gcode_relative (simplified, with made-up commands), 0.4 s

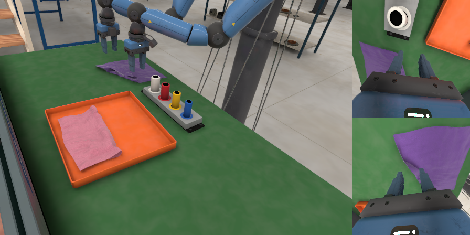R 523 -346 125, -1 -1 -100, -98 -17 1, 42. L 484 -115 123, 0 -1 -100, 99 17 0, 42. Base. Camera 889 749 569, -48 -64 -60, -84 54 10

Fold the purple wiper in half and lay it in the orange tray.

T1 G91 G1 X-0.4 Y-0.4 Z0.1
T2 G91 G1 X-0.3 Y-0.3 Z0.1
M100 (base) -46.7 -29.5 -6.0
